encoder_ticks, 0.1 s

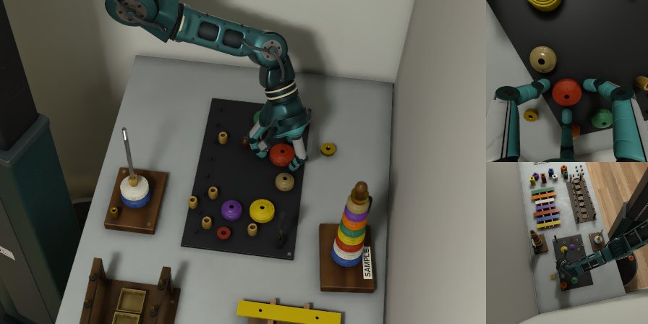R joints 61 24 44 -43 -53 -101, 238 -415 27, 0 0 -100, 48 88 0, 63, tips 0 -40 152, 34 19 153, -35 20 153. Torso joints 830. Base. Camera -667 -820 1332, 52 28 -81, 49 -87 1
2748,2320,2554,1561,1449,901,63,0,-40,152,34,19,153,-35,20,153,830,0,0,2048

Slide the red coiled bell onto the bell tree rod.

2747,2327,2530,1551,1462,917,53,0,-35,152,29,16,153,-30,17,153,830,0,0,2048
